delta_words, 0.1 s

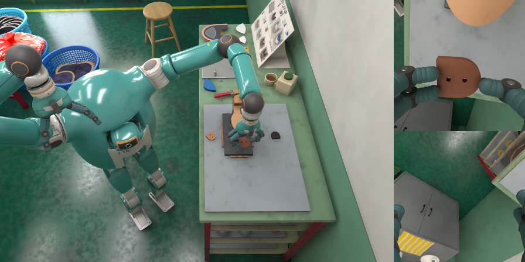R -366 653 470, 13 98 -14, 77 -1 64, 126, tips 0 -75 146, 12 74 147, -12 74 147. L 167 968 634, -1 100 -1, 99 1 14, 41, tips 0 29 130, 12 -29 131, -12 -29 131. Base. Camera 1225, -2 81 58, 100 2 0

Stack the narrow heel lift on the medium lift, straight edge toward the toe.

R right 0 tipaway 0 L right 2 up 16 away 49 ccw 16 close 15t500488494i500511496m500510497 B500500500
